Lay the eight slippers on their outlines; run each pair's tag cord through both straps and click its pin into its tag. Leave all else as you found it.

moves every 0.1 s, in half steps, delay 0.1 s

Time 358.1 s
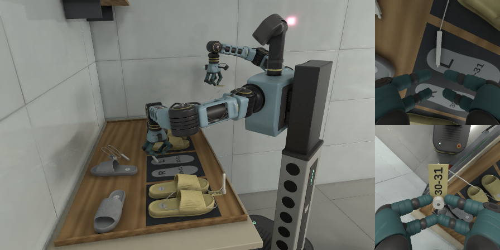C521 R533581608500600500445500416016t519485609i519518609m481506607r481494607e605544629 L461638503500600500587500550018t519517609i519483609m481483609r481516609e496569436

L503542500501502501500
L503528500
L503516500
hold
hold
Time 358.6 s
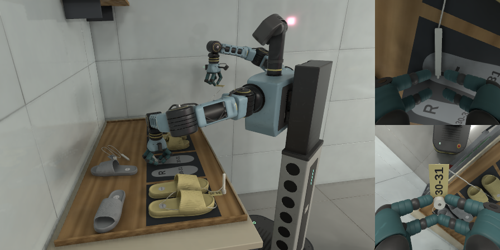C521 R533581608500600500445500416016t519486608i519519610m481506607r481494607e605544629 L461648503500600500588500547018t519517609i519483609m481483609r481516609e495570438

hold
hold
Lt500495500i500505500m500505500r500495500
hold
Lt500495500i500505500m500505500r500495500
Rt500503498i500492495 Lt500495500i500505500m500505500r500495500
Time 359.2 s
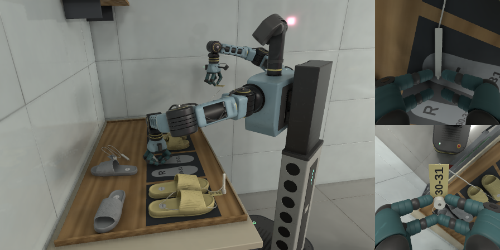C521 R533581608500600500445500416016t519486608i519519610m481506607r481494607e605544629 L461648503500600501588500547011t519513609i519486609m481487609r481513609e495570438

Lt500495500i500505500m500505500r500495500
Lt500495500i500505500m500505500r500495500
Lt500495500i500505500m500505500r500495500
L503500500t500499499i500501499m500501499r500500499
Lt500498498i500504497m500503498r500498498
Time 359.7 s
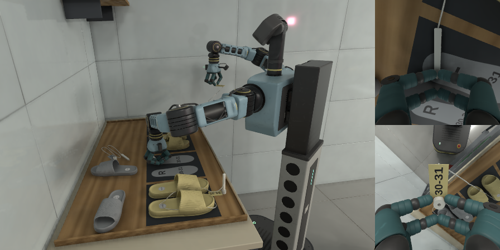C521 R533581608500600500445500416016t519486608i519518610m481506607r481494607e605544629 L461648503500600501588500547000t519507610i519491610m481493609r481507609e495570438

Lm500503497r500497497
Lt500497498
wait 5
R490500493 L497484503
R476500485 L490470507
R467500479 L465458522
